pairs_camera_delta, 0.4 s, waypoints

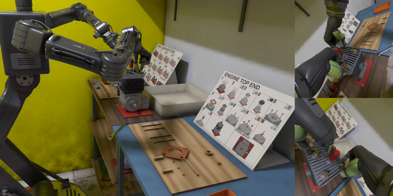R -40 -148 1294, -5 90 43, 56 -34 76, 8, tips 14 32 124, 16 64 125, 6 45 63, -10 43 56, -22 41 51. L -132 -165 1333, 5 96 27, -95 -4 32, 8, tips 15 -32 124, 16 -64 126, 7 -44 63, -10 -43 56, -22 -42 51. Base. Camera 559, 4 -94 -35

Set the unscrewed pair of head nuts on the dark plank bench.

R: position x=+1 y=+0 z=+0 rotation rx=-1.0 ry=+21.8 rz=+8.1 grip=-1 thumb thumb_x=+0 thumb_y=+0 thumb_z=+0 index index_x=+0 index_y=+0 index_z=+0 middle middle_x=+0 middle_y=+0 middle_z=+0 ring ring_x=+0 ring_y=+0 ring_z=+0 little little_x=+0 little_y=+0 little_z=+0 | L: position x=+3 y=-2 z=+0 rotation rx=-2.7 ry=+22.2 rz=+5.5 grip=-1 thumb thumb_x=+0 thumb_y=+0 thumb_z=+0 index index_x=-1 index_y=+0 index_z=-1 middle middle_x=+0 middle_y=+1 middle_z=+3 ring ring_x=+0 ring_y=+1 ring_z=+3 little little_x=+0 little_y=+1 little_z=+3 | base forward=+0 left=+0 turn_left=+0.0
